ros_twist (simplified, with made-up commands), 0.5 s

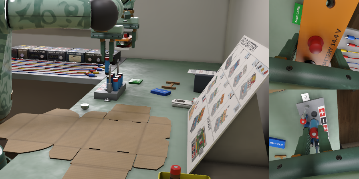R 496 12 147, 1 0 -100, -90 44 -1, 17. L 629 241 165, 0 -1 -100, -90 44 0, 59. Base. Camera 240 -1140 352, 29 92 -26, 96 -29 3

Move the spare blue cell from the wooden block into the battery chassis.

right_twist: {linear: {x: -0.002, y: -0.001, z: -0.047}, angular: {x: 0.00, y: 0.00, z: 0.00}}
right_gripper: {position: 0.000}
left_twist: {linear: {x: 0.000, y: 0.000, z: 0.000}, angular: {x: 0.00, y: 0.00, z: 0.00}}
left_gripper: {position: 0.049}
cmd_vel: {linear: {x: 0.000, y: 0.000}, angular: {z: 0.000}}
